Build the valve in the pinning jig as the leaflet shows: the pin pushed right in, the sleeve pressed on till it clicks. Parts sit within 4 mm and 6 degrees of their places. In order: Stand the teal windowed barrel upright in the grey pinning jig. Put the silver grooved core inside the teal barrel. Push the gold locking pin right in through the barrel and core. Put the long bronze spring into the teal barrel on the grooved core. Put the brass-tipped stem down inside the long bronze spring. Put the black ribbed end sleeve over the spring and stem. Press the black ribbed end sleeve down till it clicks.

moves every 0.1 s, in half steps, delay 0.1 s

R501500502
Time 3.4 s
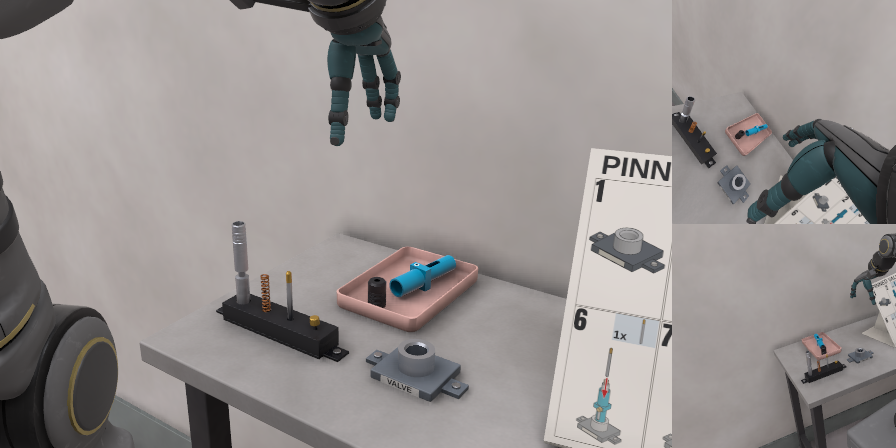C522 R504542414500600500546500589081t513490603i520589604m505590605e445508331

hold
Ri501500500
Rm501500500
Ri502500500m502500500
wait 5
R503496501
R503484501e500484500
R503466501e500466500
R501448502e500450500
R501434502e501444502
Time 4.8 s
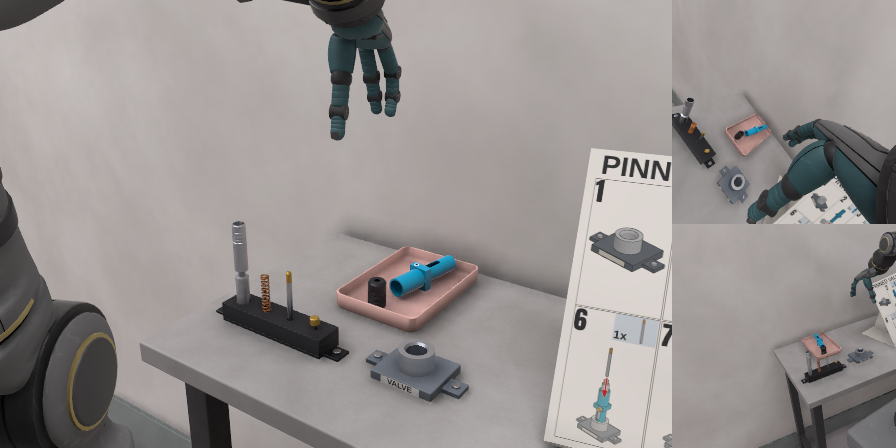C522 R504539414500600500546500589081t513490603i520589604m505590605e445506331

R501434502e501444502
R501438502e500444500
R501442502e500444500
R502444499e500444500
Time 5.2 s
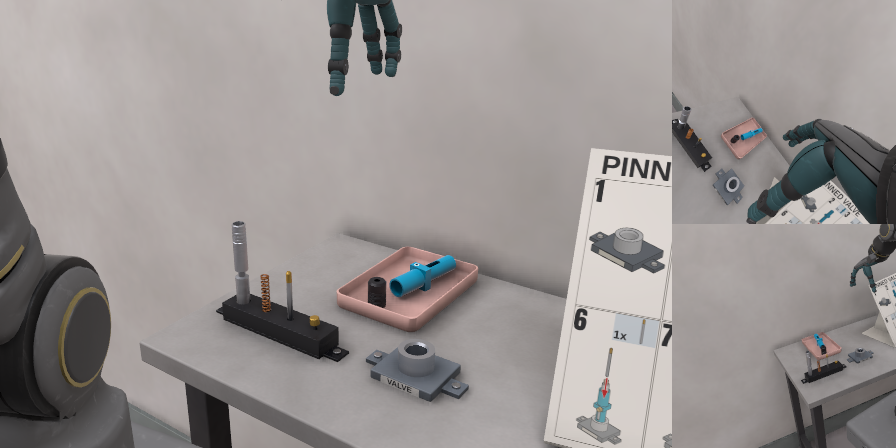C522 R504529414500600500546500589081t513490603i520589604m505590605e445497331

R502444499e500444500
R503446501e500444500
R501452502e499444498
R501464502e499450498
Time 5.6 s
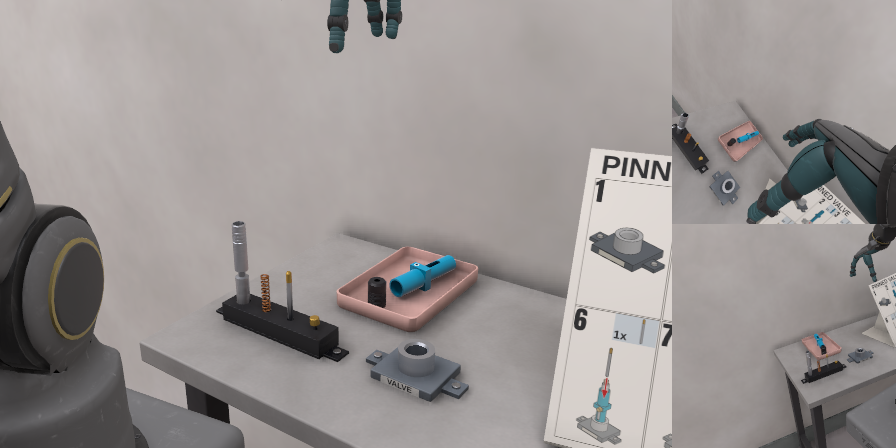C522 R504520414500600500546500589081t513490603i520589604m505590605e445488331

hold
hold
hold
hold
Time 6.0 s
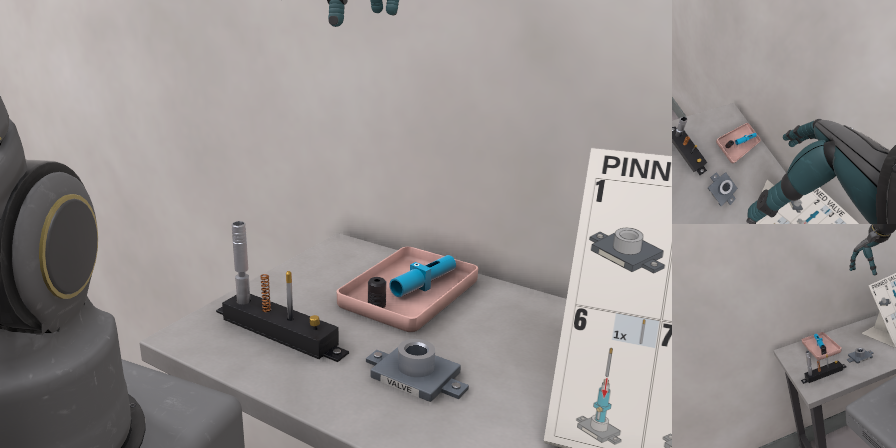C522 R504516414500600500546500589081t513490603i520589604m505590605e445482330

R506520518494498494500t500501500i500496501m500498500
R511544535488498486500t500507501i500490501m500493500
R516576560480496477500t500512501i500486501m500488500
R520596574475494468500t500515501i500488500m500488500
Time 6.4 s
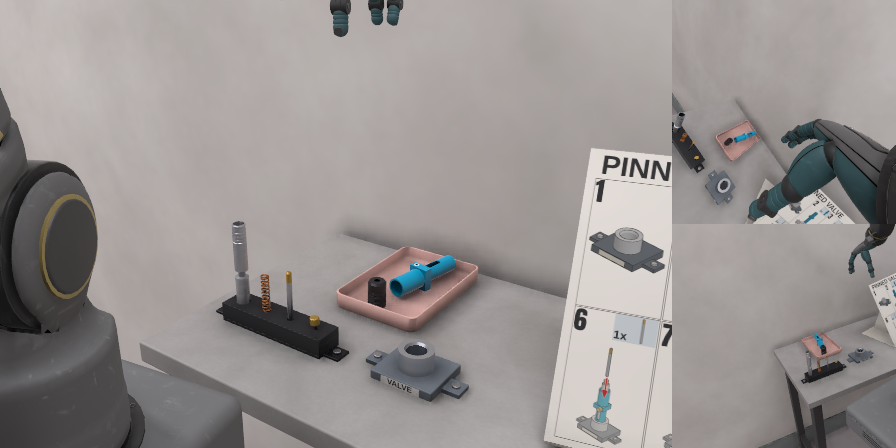C522 R505520417504600496546502589077t513494604i520581606m505585605e445481332

R522610582471492466500t500512500i500489500m500488500
R522616586470492464500t500511500i500489500m500488500
R523618588470490464500t500506500i500496500m500489500
R521618589473486465500t500505500i500496500m500495500
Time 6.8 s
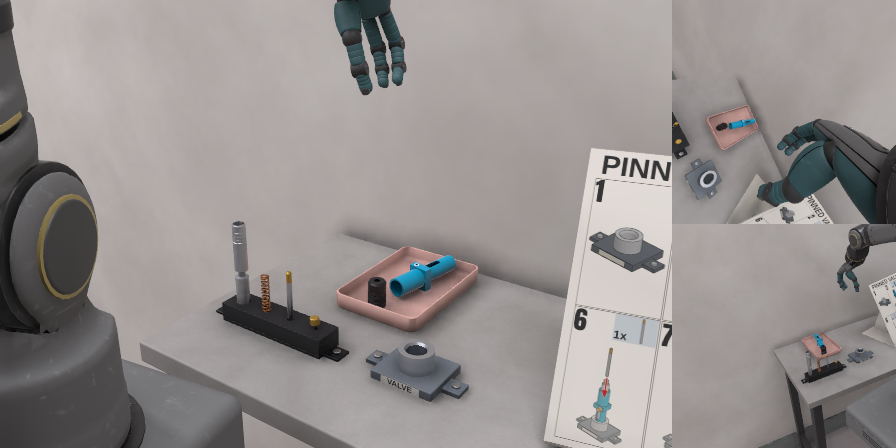C522 R509537429522596481543508590046t513509605i520567606m505569605e447478346

R522618586477480472500t500504500m500497500
R523614584481472479500t500499500i500499500m500499500
R521604573490464490500t501512498i500493499m500493498
R520588562496456500500t500502500i500499500m500499500
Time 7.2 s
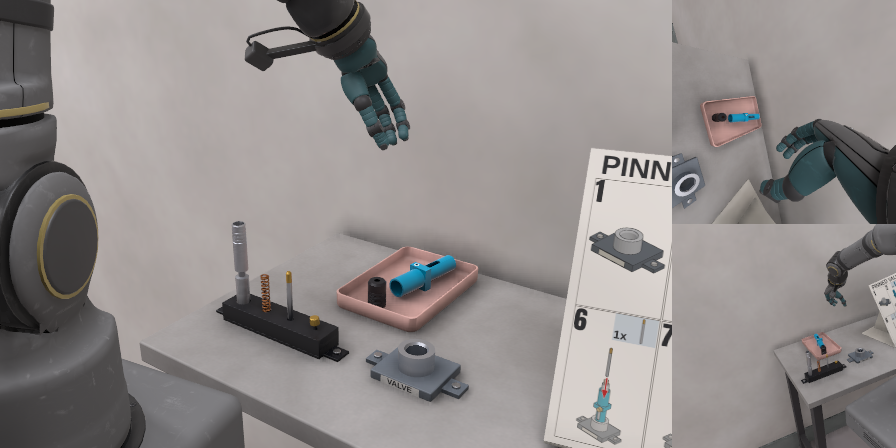C522 R513555442539588472535514593040t513512605i520565606m505565605e450480365

R519574549501454509500t500510499i500495499m500496499
R521564544502452515500t499497501i500503500m500502501
R520558539504454519500
R519556540504454519500t500495500
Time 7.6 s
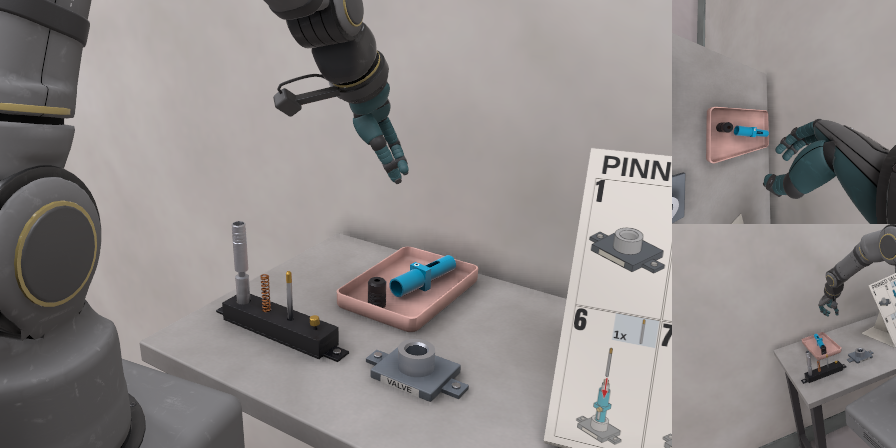C522 R516567451541589481510517598031t513518604i520562605m505562605e456484376

R518554538507454519500i500501500
R516554539507452519500m500501500
R518552538507452519500
R518552538506452518500
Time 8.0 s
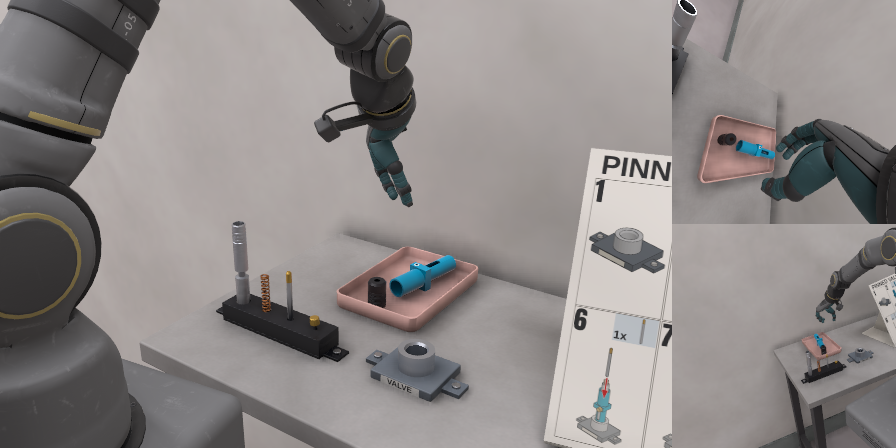C522 R518577457534594492483514598037t513515604i520564605m505564605e470489378

R518554538506454518500
R518554538506454518500
R518554538505454520500
R518556538504454519500
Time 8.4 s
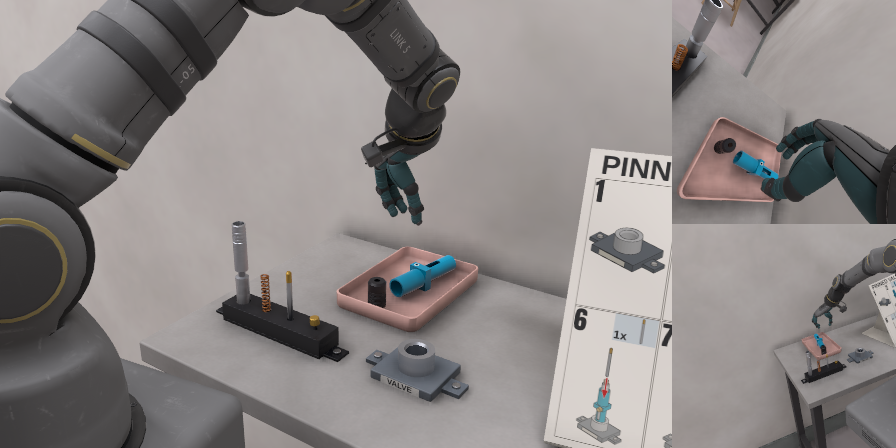C522 R520585464525597502457509590037t513515604i520564605m505564605e484500380

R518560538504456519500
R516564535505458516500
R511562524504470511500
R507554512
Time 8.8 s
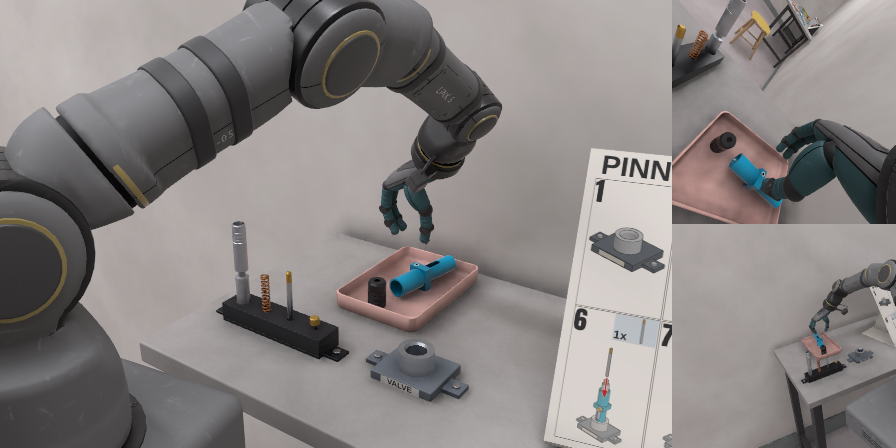C522 R523595470514599509436502577037t513515604i520564605m505564605e494517386

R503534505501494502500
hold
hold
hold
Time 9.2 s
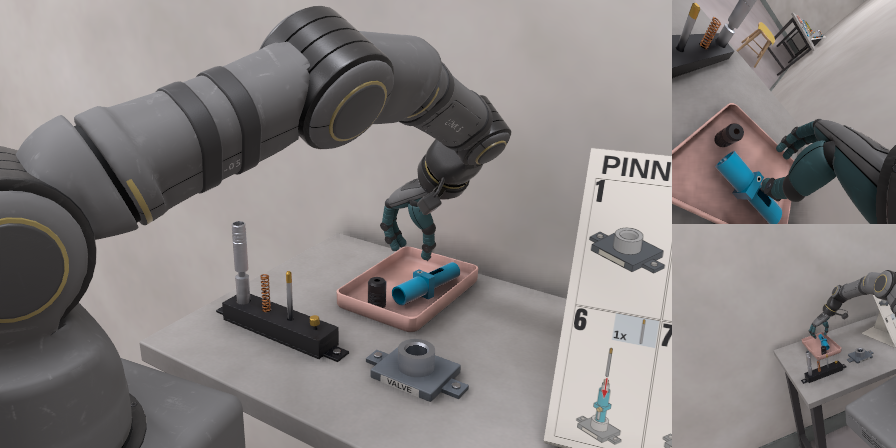C522 R523601471512599510433500574037t513515604i520564605m505564605e496526389

hold
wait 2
R502500483
R502500467500502500500
R502500455
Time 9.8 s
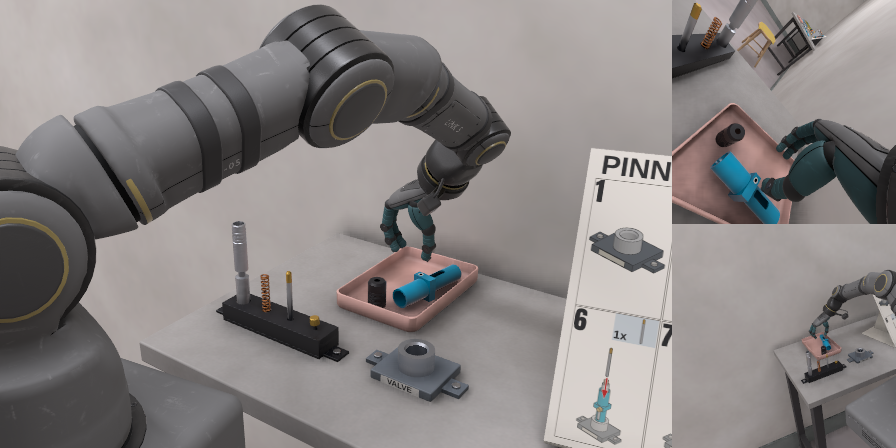C522 R523601470512599510433500574037t513515604i520564605m505564605e496526389

R502498455501502502500
R502500467501502502500
hold
hold
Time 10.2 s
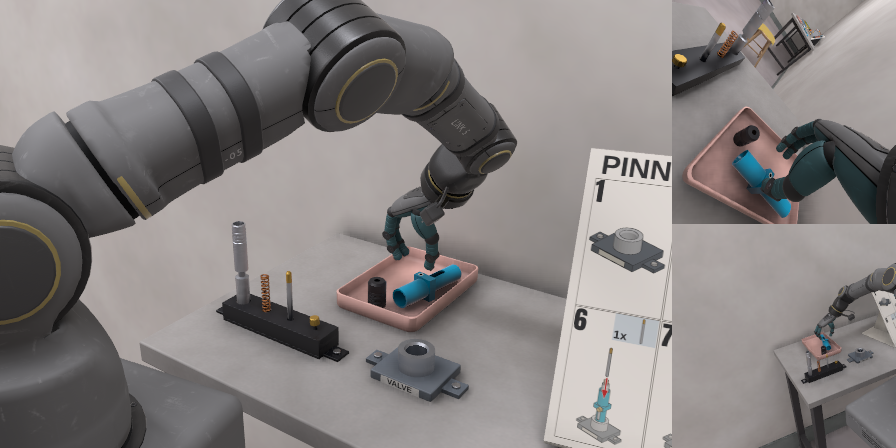C522 R523601464511599511434500575037t513515604i520564605m505564605e498521383

hold
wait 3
R500514500
R499528498
R501542497
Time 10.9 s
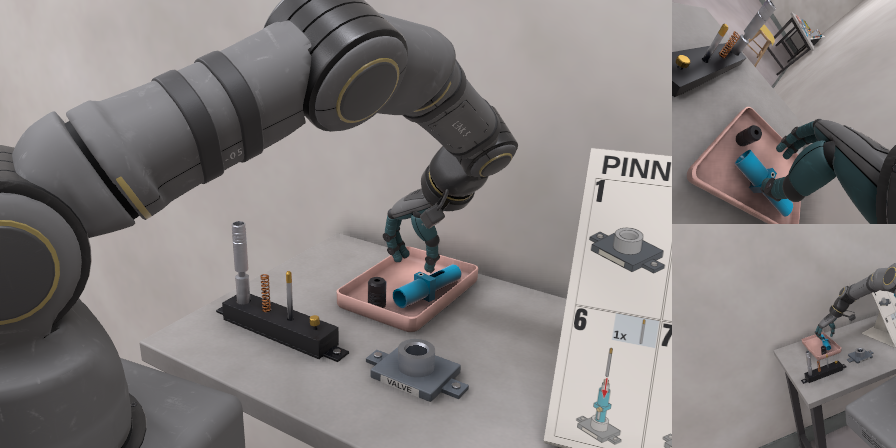C522 R523602463511599511434499575037t513515604i520564605m505564605e498521383

R501546497499498498500
R502548499
R500546500
R500532500
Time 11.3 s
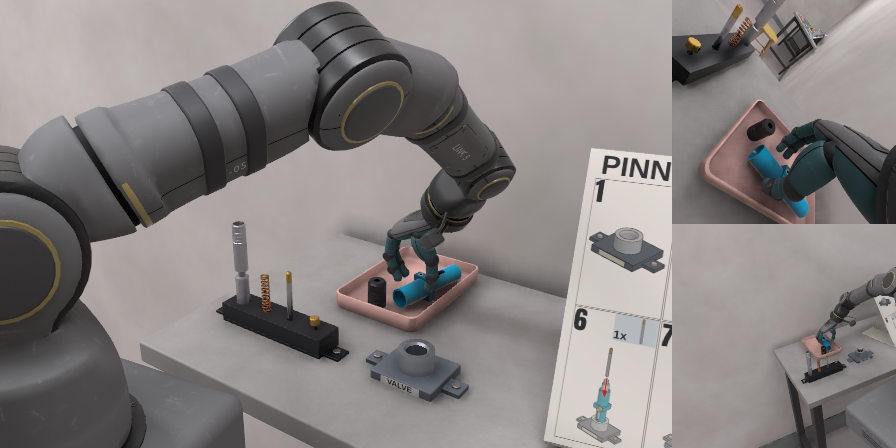C522 R523609463512599510433500574037t513515604i520564605m505564605e499525384

hold
hold
hold
hold
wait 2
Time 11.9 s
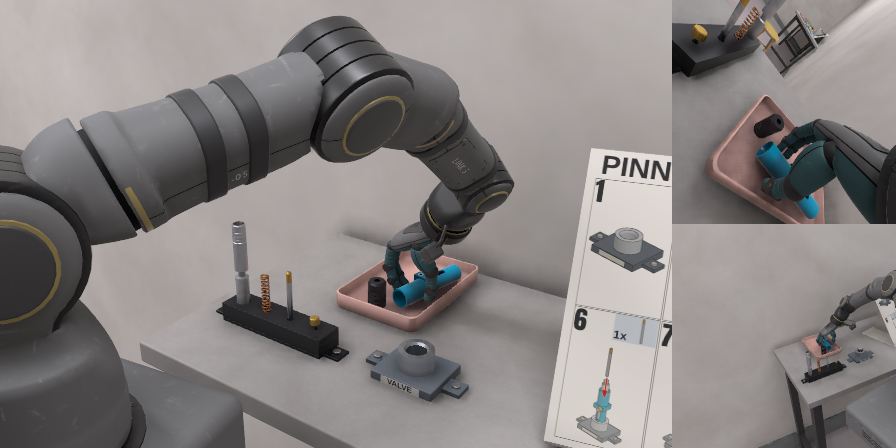C522 R523612463512599510433500574037t513515604i520564605m505564605e499527384

Rt500505500i500495500m500495500
hold
R500500500i500495500m500495500
Rt500504500i500495500m500495500
Ri500495500m500495500
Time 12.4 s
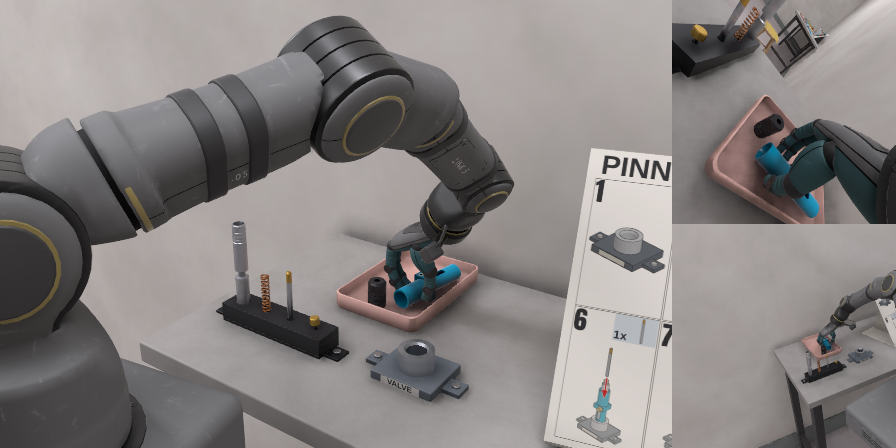C522 R523612463512599510433500574027t513519604i520559605m505559605e499527384

Rt500503500i500495500m500495500
Rt500501500i500499500m500499500
Rt500506499i500499500m500498499
Rt500508498i500499499
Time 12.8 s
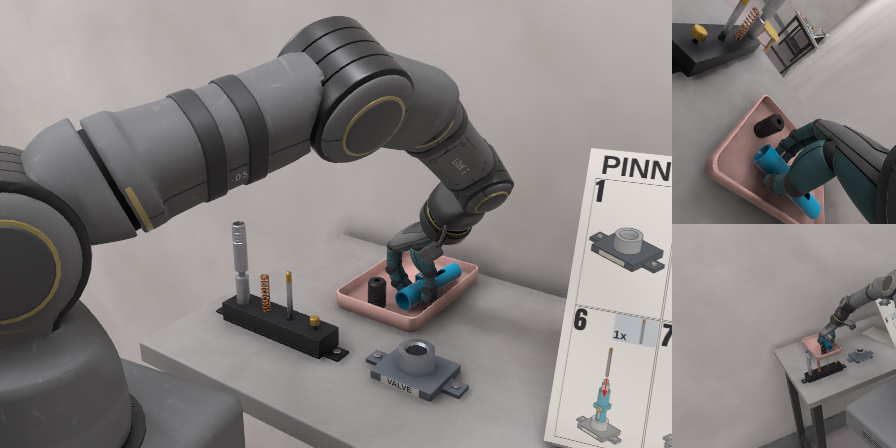C522 R523612463512599510433500574024t513519605i520556606m505556606e499527384

Rt501509498i499496499m500496498
hold
Rt500507499
Rm500496499
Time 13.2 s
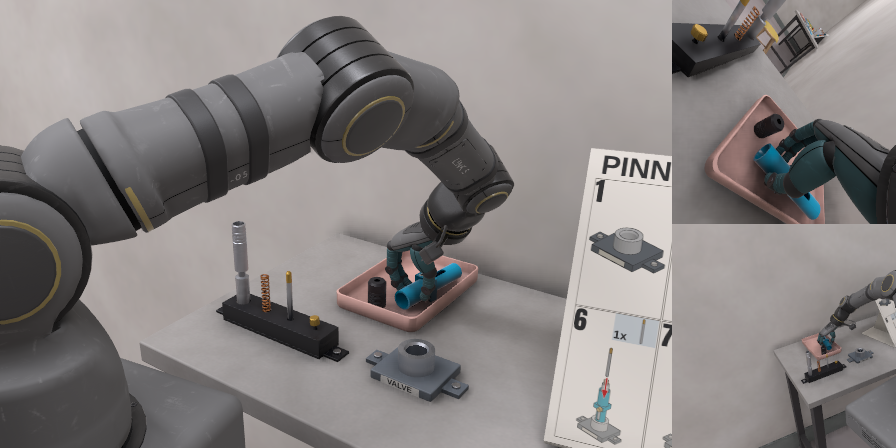C522 R523612463512599510433500574023t513521604i520556605m505556605e499527384

Ri500496499
R500496500
R500482500
R499464498500502500500
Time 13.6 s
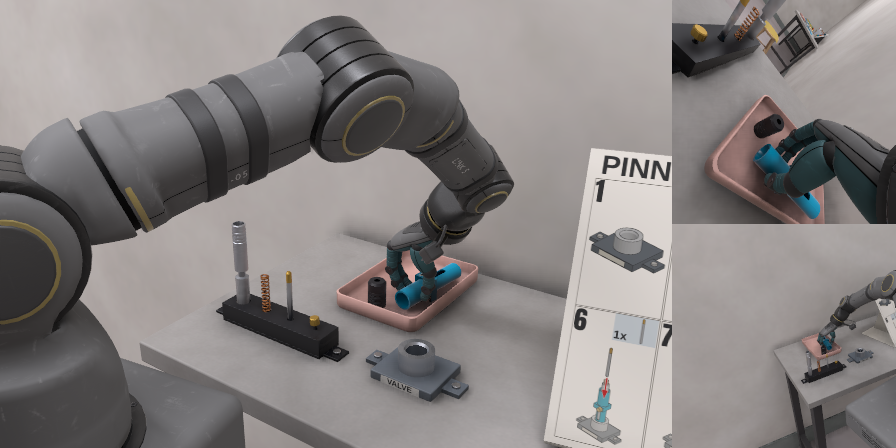C522 R523612463512599510433500574023t513520605i520556605m506556605e499527384

R497446499501508502500
R497436499503518501500
R496446500504528500500
R494462501506538499500
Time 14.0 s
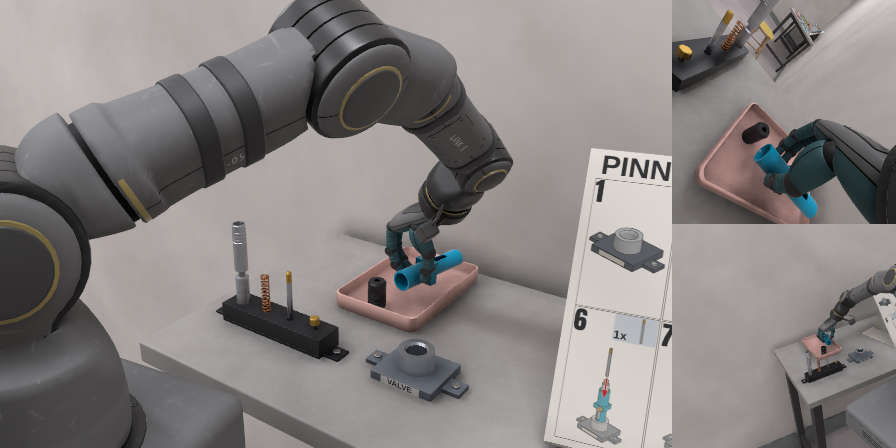C522 R523604463512599510437500578023t513520605i520555605m506556605e498522383

R492476502509544499500
R492484502509548499500
R493486500509548499500
R493486500508548498500
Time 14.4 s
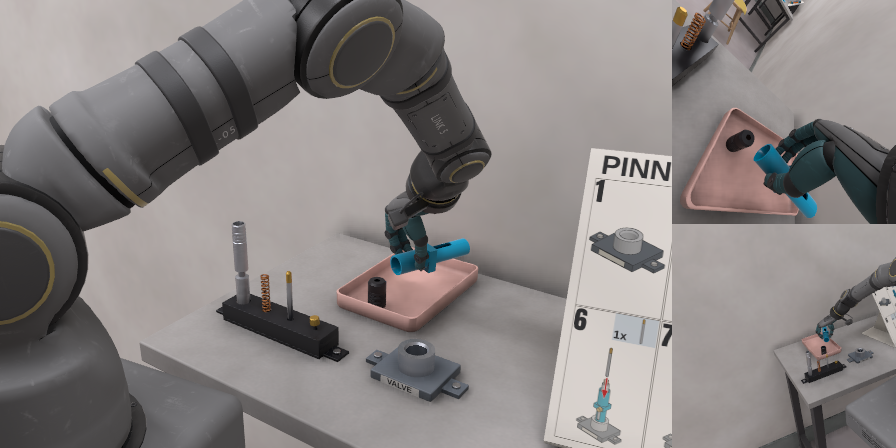C522 R522600464515598511458496591023t513520605i520555605m506556605e496514379

R493486500508548498500
R492486502508548498500
R492486502509548499500
R492486502509548499500
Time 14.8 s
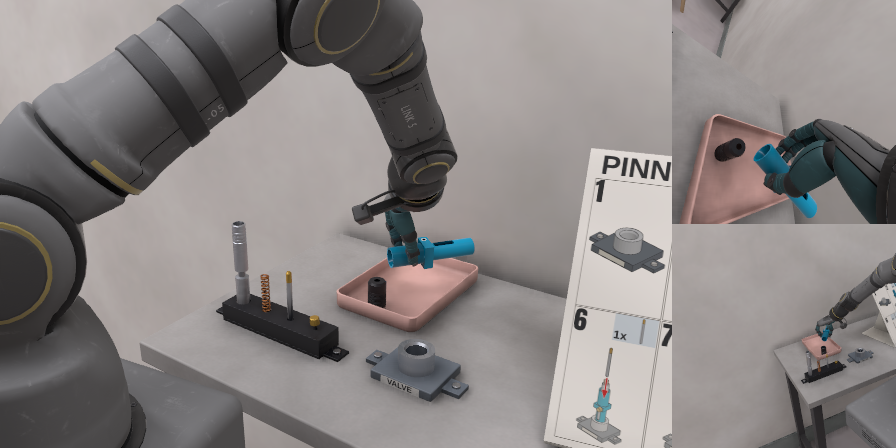C522 R521598464520597511483492598023t513520605i520555605m506556605e494507376

R491486501509548499500t501508498
R491486501508548498500
R494486501508548498500
R494486501508548498500e475482512
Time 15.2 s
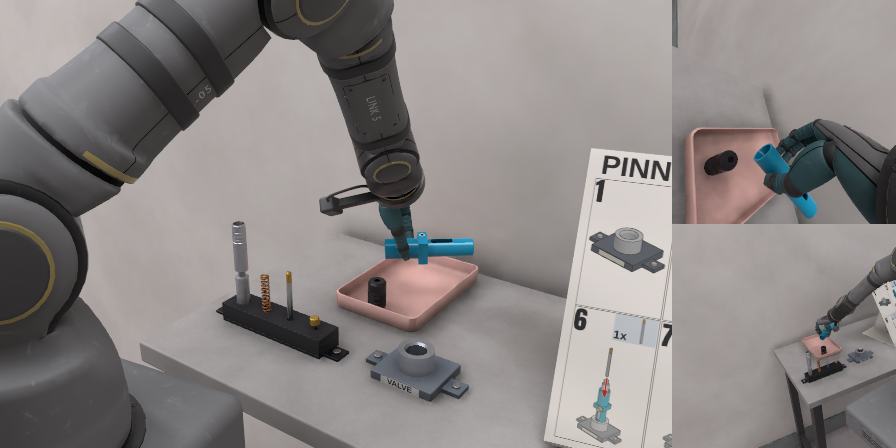C522 R520596464523597510510488599023t513521604i520555605m506556605e490503376

R494486501508548498500e477484513
R492486502508548498500e477488516
R491488501508548498500e474488519
R492488502509548499500
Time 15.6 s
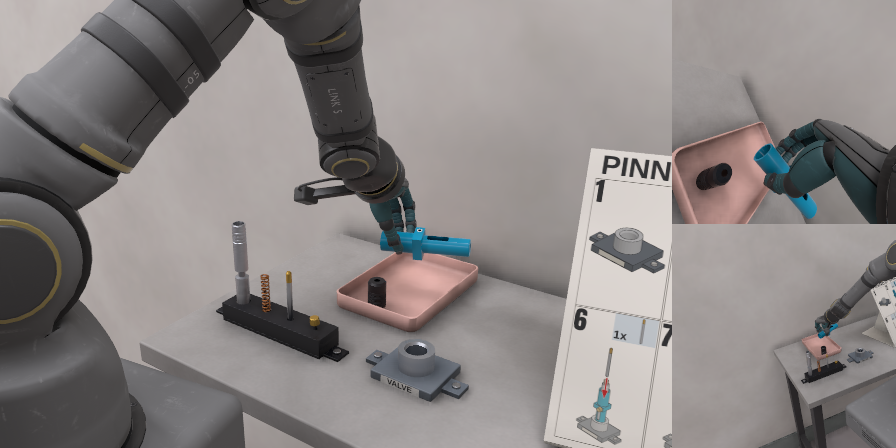C522 R519594464526596508535483592023t513521604i520555605m506556605e486500379

R492486502509548499500
R494486501508548498500
R494486501508548498500
R494486501508546498500
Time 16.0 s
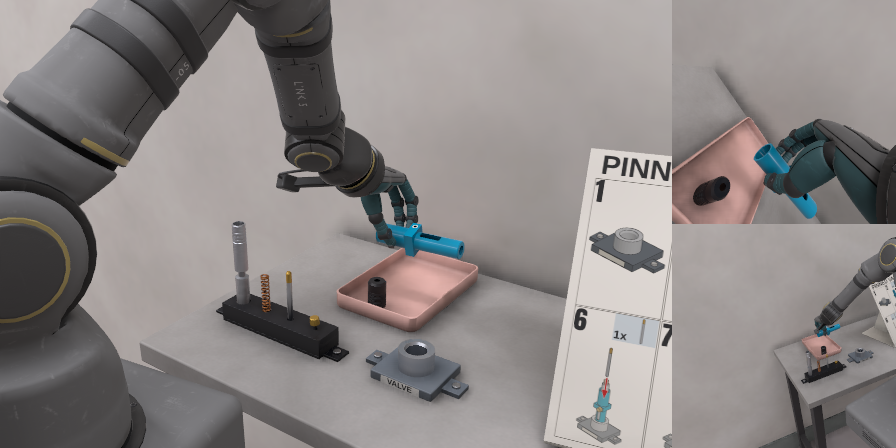C522 R518592464529596505558478578023t513521604i520555605m506556605e482499382

R494488501508540498500
R494492501506532499500
R496494500504522500500
hold
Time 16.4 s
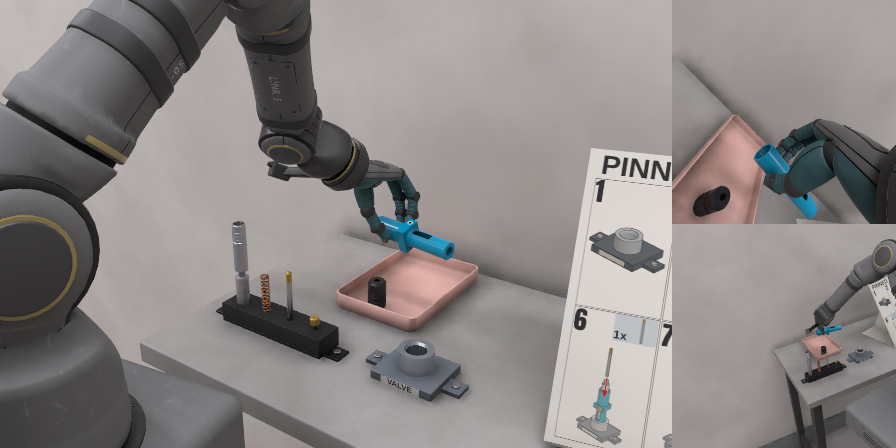C522 R517590464530595503573475563023t513521604i520555605m506556605e479499386

R500498500500504500500
hold
hold
hold
B496499497
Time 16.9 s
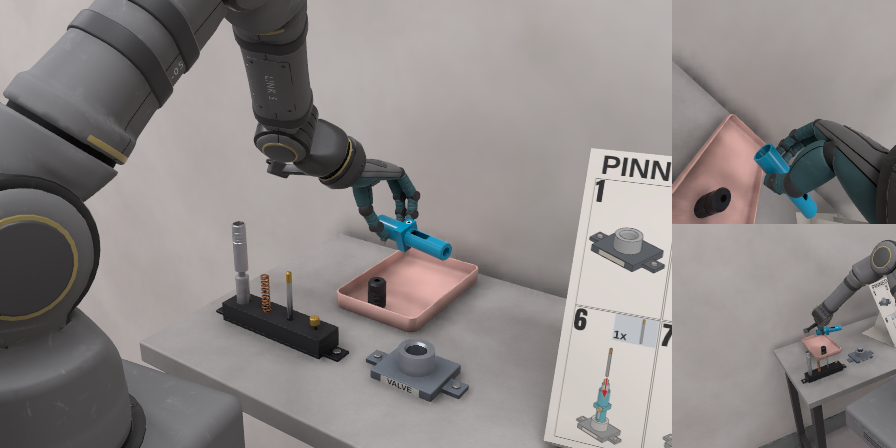C522 R516590465530595502576475560023t513521604i520555605m506556605e479500387

B485495489
B470490479
B456486470
B448485464
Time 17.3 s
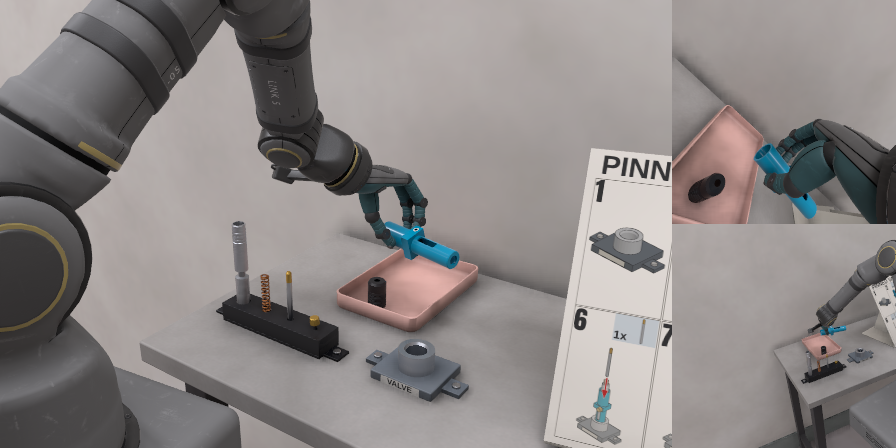C522 R519590457531595501577475558022t513521604i520555605m506556605e479500379

B447485463
B453486466
B464489474
B479493485
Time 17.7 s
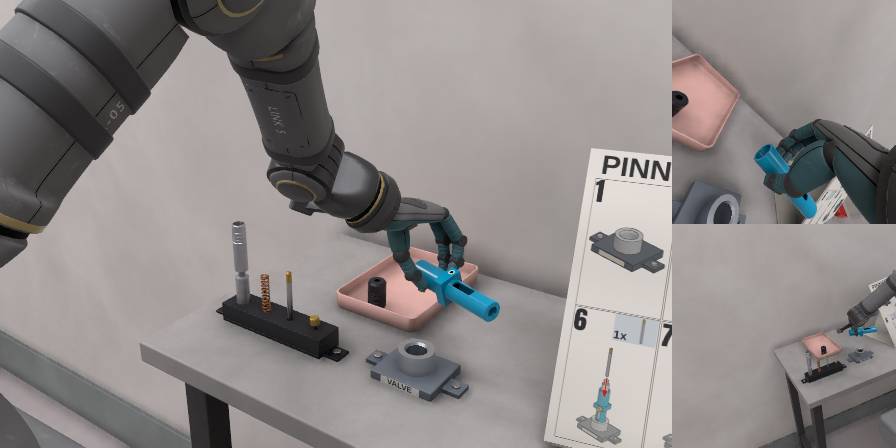C522 R526590426531595498583474550022t513521604i520555605m506556605e478500354

hold
hold
hold
hold
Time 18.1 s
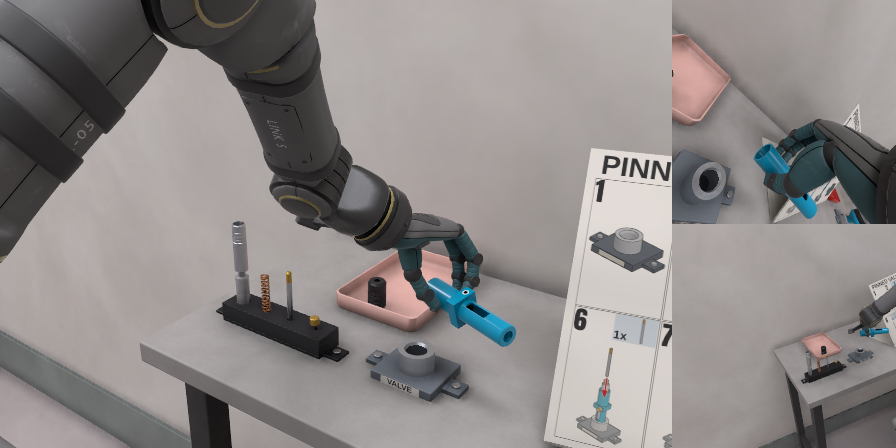C522 R527590418530595497584475548022t513521604i520555605m506556605e478500347

hold
Rt502507499
hold
hold
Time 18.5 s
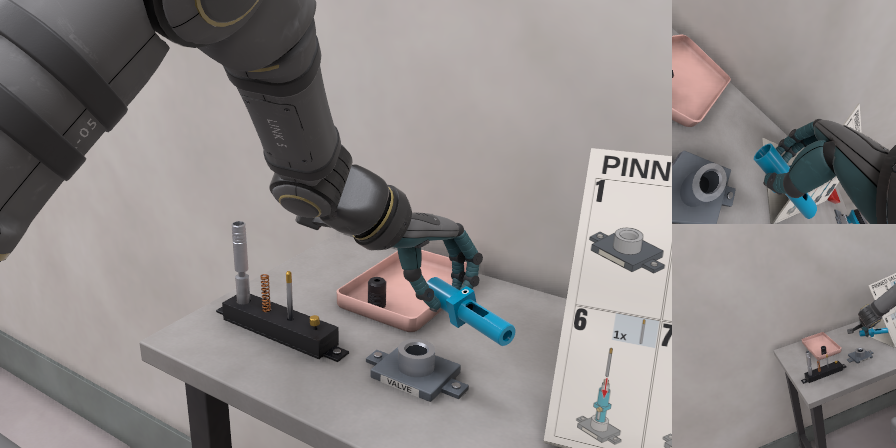C522 R527590418530595497584475548023t513521604i520555605m506556605e478500347

R499496498510502500500
R497494497520504499500
R495492497534506498500
R493490498542508497500t500508498m500497499
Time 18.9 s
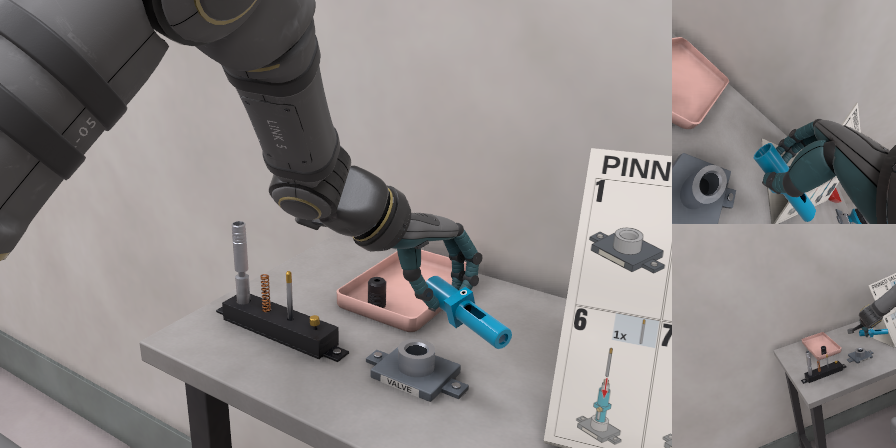C522 R527589418531595501584473546023t514520605i520555605m506555605e478499347

R493490498549508497500
R493490498550508498500
R492490496553508498500
R492490496553508498500
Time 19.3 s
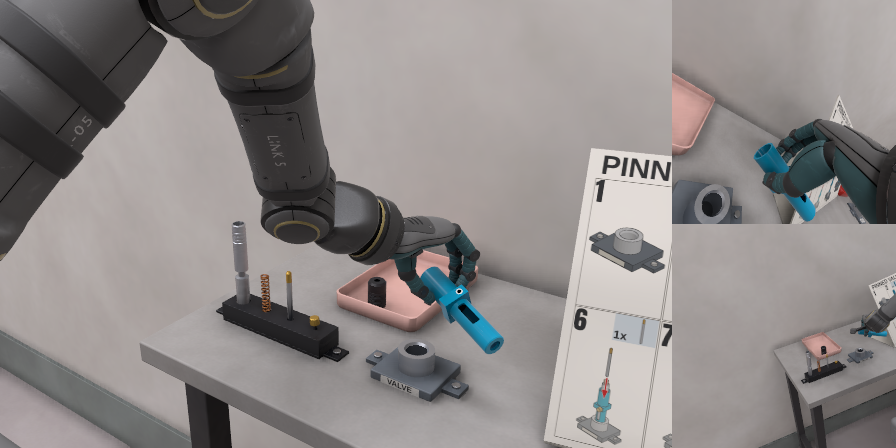C522 R526588419533592522585461534022t514521604i520556605m506555605e479498344

R490490498553508498500e529518485
R492492499552510497500e531524488
R492492499553510498500
R493492498551512500500t499508498
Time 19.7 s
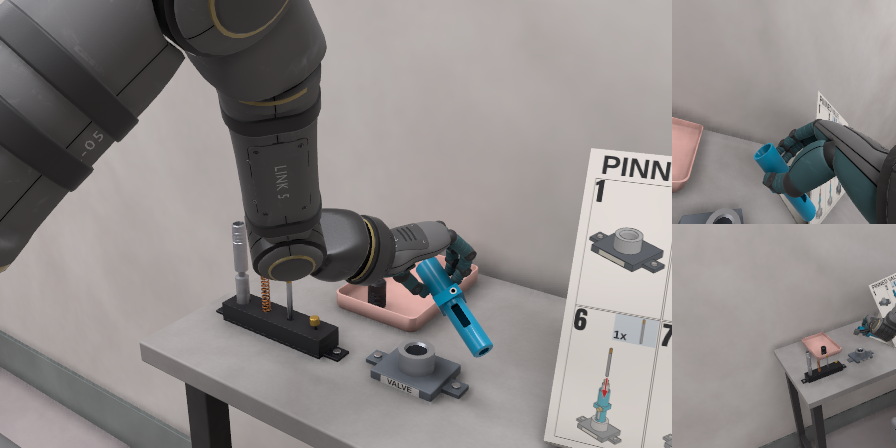C522 R525586419536582546586452518022t514520604i520556605m506555605e482500341

R492490499551514503500
R492490499549516507500
R492492499549518509500
R493494501546520512500
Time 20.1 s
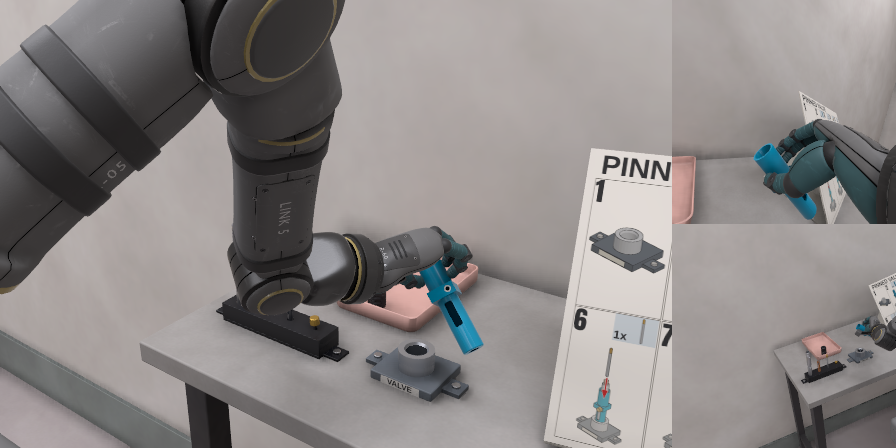C522 R524584419539566564587451498022t513521604i520556605m506556605e487505341

R493492501545522515500
R493492501544522516500
R493492501544522516500
R493494501544522516500
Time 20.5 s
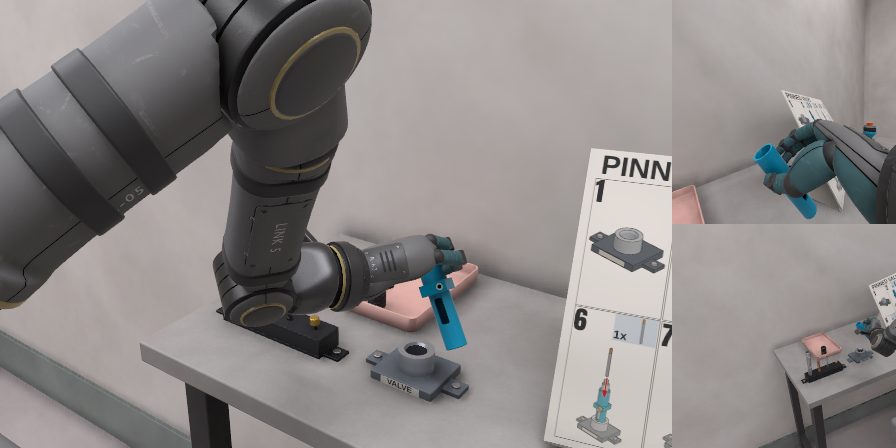C522 R522582420543552574589461476022t513521604i520556605m506556605e490510342

R493494501544522516500
R493494501545522518500e518536503
R493492501545524518500
R494494502542524517500
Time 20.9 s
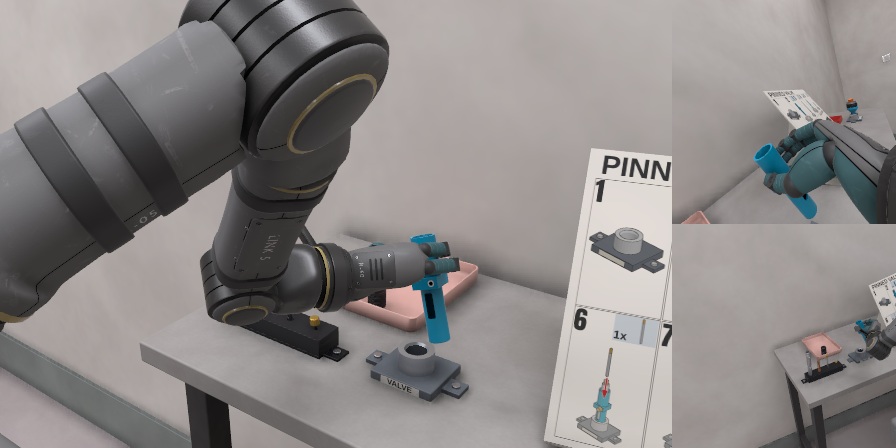C522 R521581420548537580588477458022t513521604i520556605m506556605e492514343

R493502503542522517500
R493512503538520515500
R494526502527514511500
R497534500515508506500
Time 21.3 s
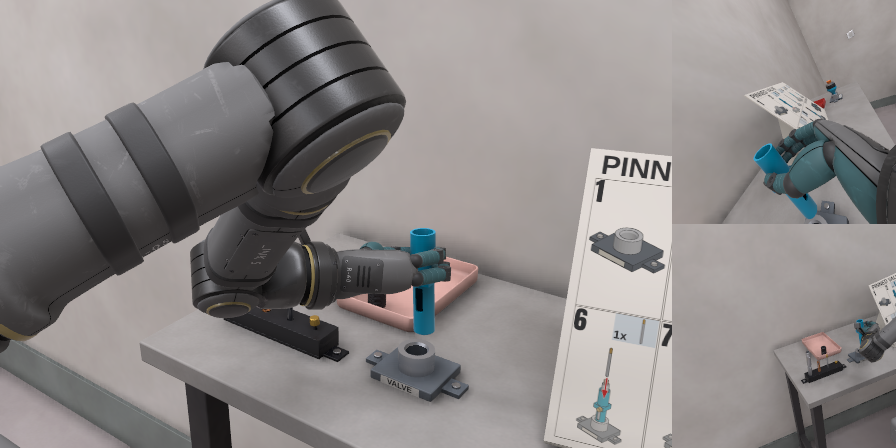C522 R520581421555523580583497444022t513521604i520556605m506556605e494520344

R500530500
hold
hold
hold
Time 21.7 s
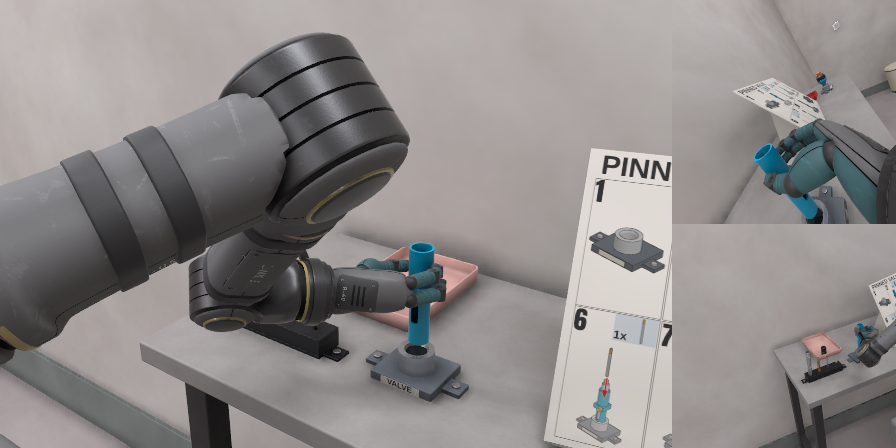C522 R520585421558519580581503441022t513521604i520556605m506556605e495525347

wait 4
R497504500
R497510500503498500500
R497514500
R497516500
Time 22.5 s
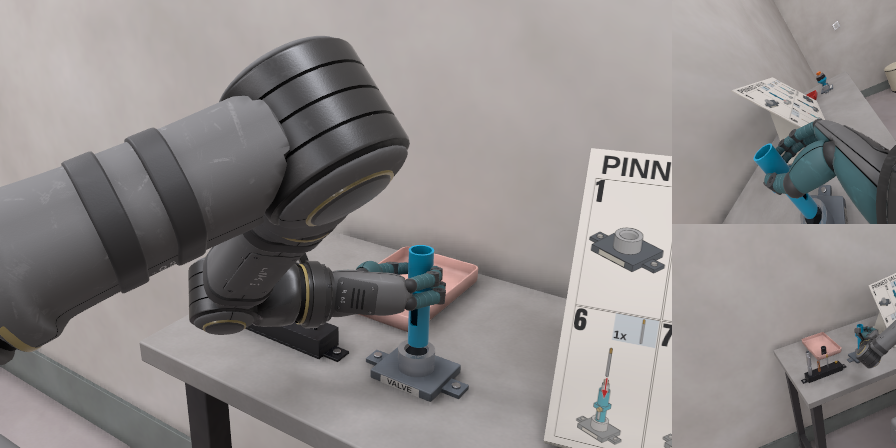C522 R520586421557519580581503441022t513521604i520556605m506556605e495526347

R499518498
R500518500
hold
hold
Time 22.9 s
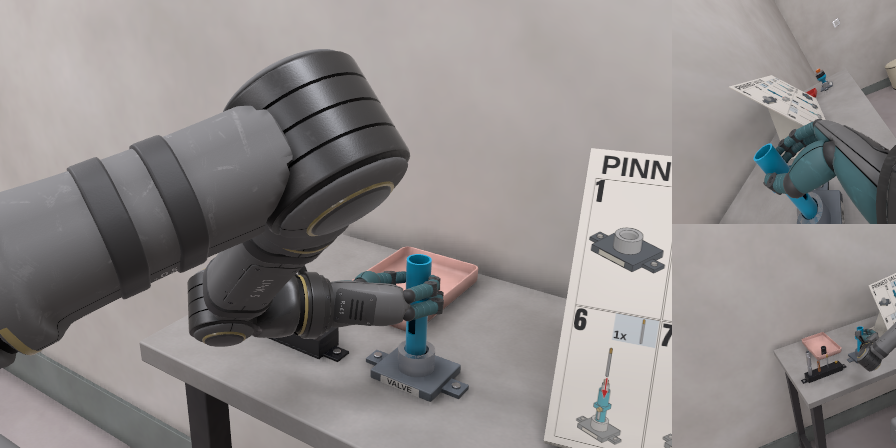C522 R519589421557518580581504442022t513521604i520556605m506556605e495528348

hold
hold
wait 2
Rt501507499
hold
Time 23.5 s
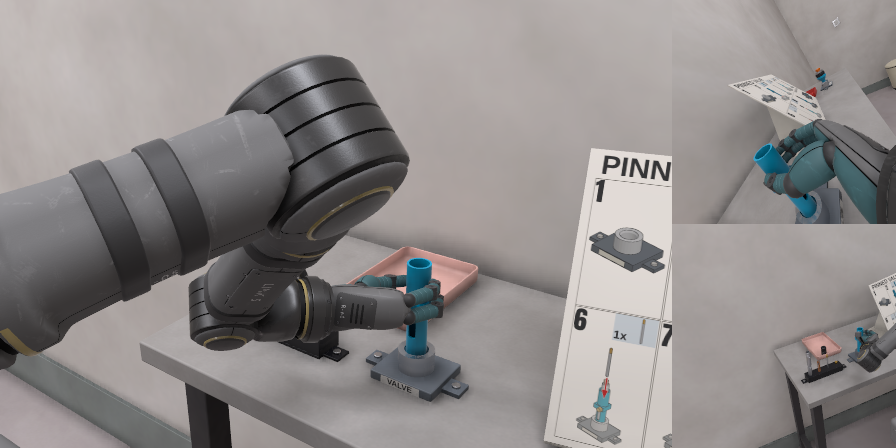C522 R519589421557518580581504442022t513521604i520556605m506556605e495528348

hold
R500510500
R502518499
R502526499
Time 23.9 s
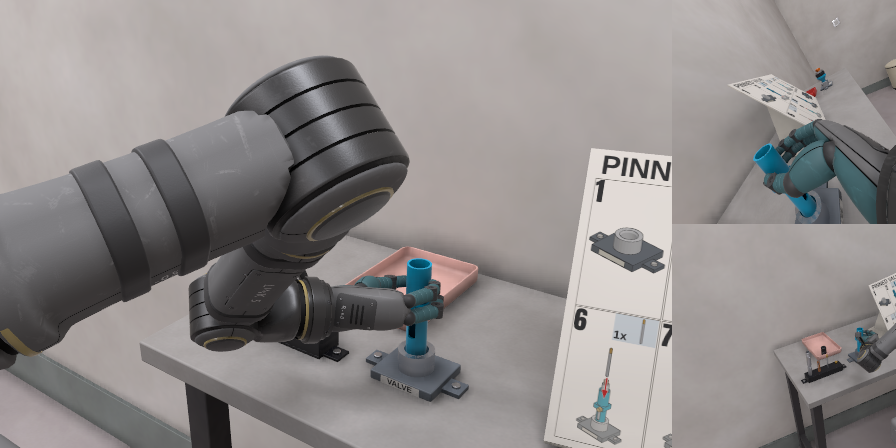C522 R519590421557518580581504442023t513520605i520555605m506556605e495528348

R502526499499502498500
R499520498
hold
R500504500500500500500
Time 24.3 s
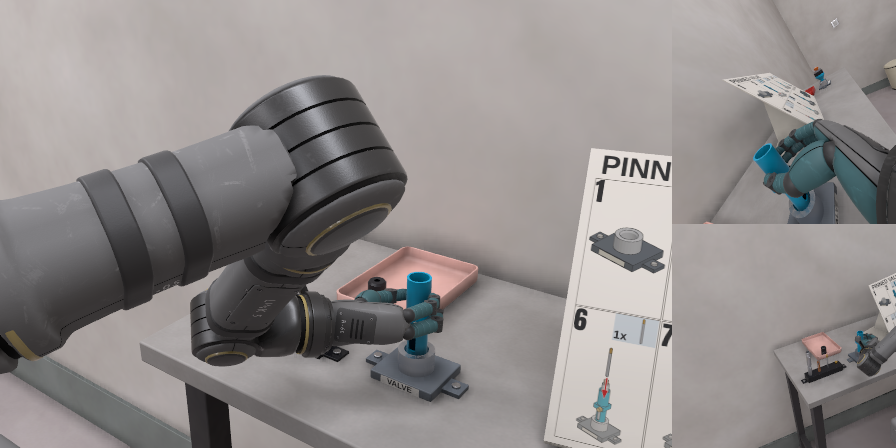C522 R519594421558518580581503441023t514520605i520556605m506556605e495531350

hold
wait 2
Rt500504500i500498500m500499500
R499500498t499500500i500499500m500499500
R497500497t500499500i500501500m500501500
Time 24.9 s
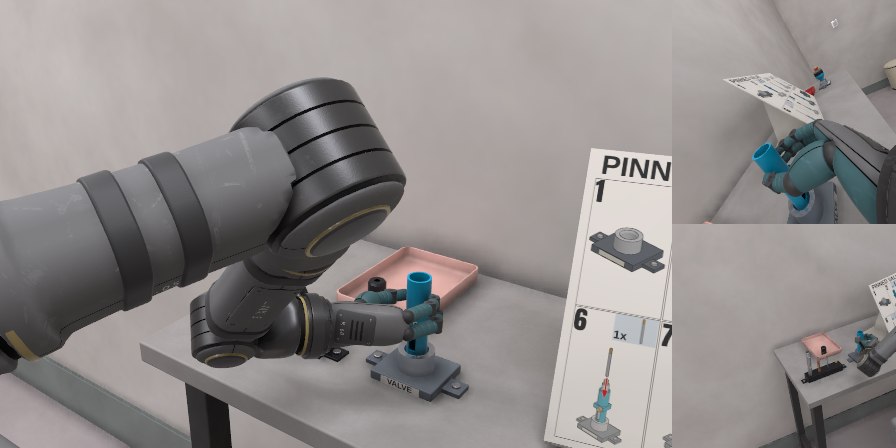C522 R519594421558518580581503441023t514520605i521556606m506556606e495532350

Rt500498500i500502500m500502500
R499500496t500498500i500503500m500503500
R498498494t500497500i500503500m500503500
R490496485t499496500i500506500m500506500
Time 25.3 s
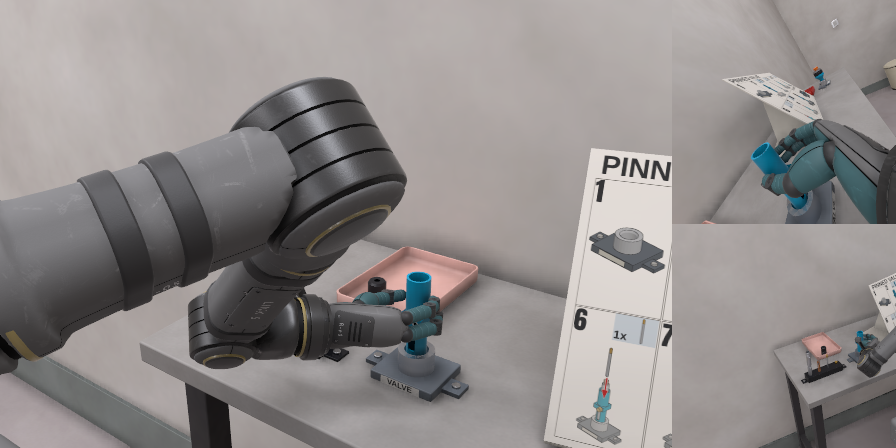C522 R519594420557518580581503441028t514518605i521558606m506558606e495532350

R483492475500498500500
R469488468494492499500t499499500e505482483
R458484470486486499500i499501500e504470479
R456482487475476497500
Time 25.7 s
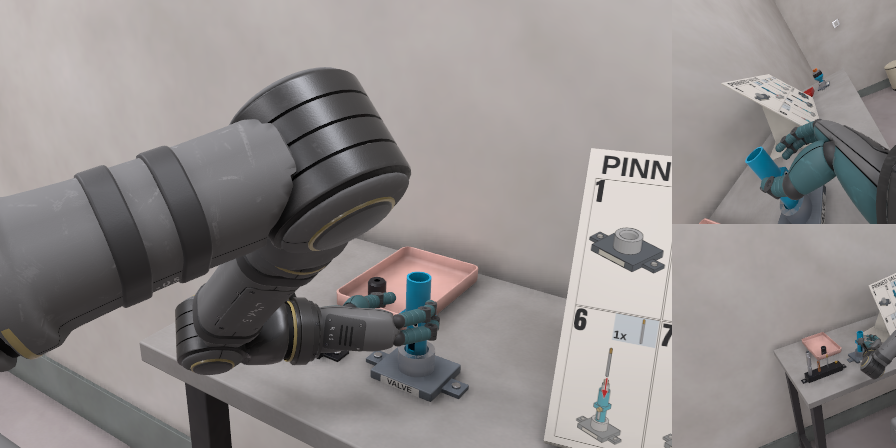C522 R515593416555520581583502444036t513515605i520564606m506564606e496529347

R461482506468470495500
R466484522465466495500
R469486528462464495500
R468486531462464495500
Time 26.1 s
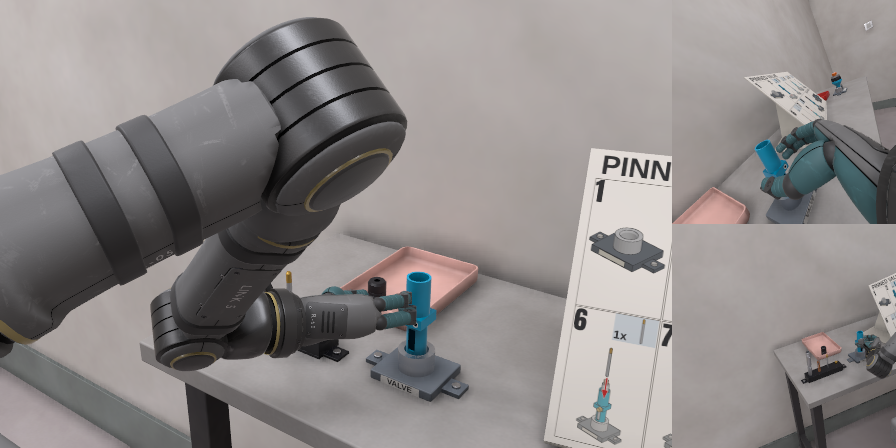C522 R509591417543532584590492457036t513515605i520564606m506564606e494523346

R468484531462464495500
R470484532462464495500
R470484532462464497500
R470486532462464497500
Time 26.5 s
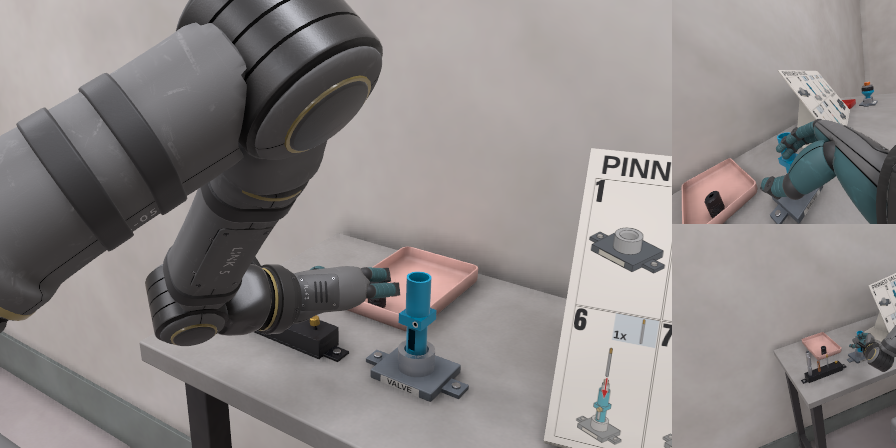C522 R503589423526551582596482481036t513515605i520564606m506564606e490512345

R470484532462464497500
R468484534462464495500
R469484535462462495500
R469484535462462495500
